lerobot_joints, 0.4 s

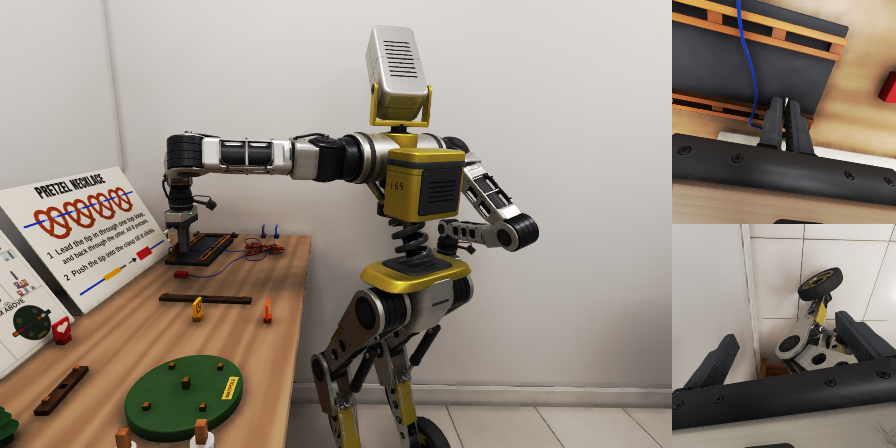R joints -57 0 19 135 15 -80 94, 80 -302 661, 0 -2 -100, -96 30 0, 110. L joints 100 76 -119 87 93 -71 64, 413 482 821, 0 1 -100, -81 58 0, 6. Torso joints 362. Base. Camera -709 678 1208, 80 -53 -27, -54 -84 4
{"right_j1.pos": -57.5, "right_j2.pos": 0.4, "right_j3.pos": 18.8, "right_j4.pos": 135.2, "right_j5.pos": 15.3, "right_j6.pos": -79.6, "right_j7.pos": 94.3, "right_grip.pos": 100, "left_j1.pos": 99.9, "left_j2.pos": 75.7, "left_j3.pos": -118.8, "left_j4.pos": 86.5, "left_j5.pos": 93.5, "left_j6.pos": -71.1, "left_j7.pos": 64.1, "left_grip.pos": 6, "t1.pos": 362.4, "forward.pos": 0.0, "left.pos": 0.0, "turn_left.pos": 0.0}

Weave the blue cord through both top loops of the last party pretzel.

{"right_j1.pos": -57.5, "right_j2.pos": 0.4, "right_j3.pos": 18.8, "right_j4.pos": 135.2, "right_j5.pos": 15.3, "right_j6.pos": -79.6, "right_j7.pos": 94.4, "right_grip.pos": 100, "left_j1.pos": 100.2, "left_j2.pos": 78.3, "left_j3.pos": -118.4, "left_j4.pos": 92.8, "left_j5.pos": 92.0, "left_j6.pos": -72.0, "left_j7.pos": 68.1, "left_grip.pos": 0, "t1.pos": 362.4, "forward.pos": 0.1, "left.pos": -0.1, "turn_left.pos": 0.0}
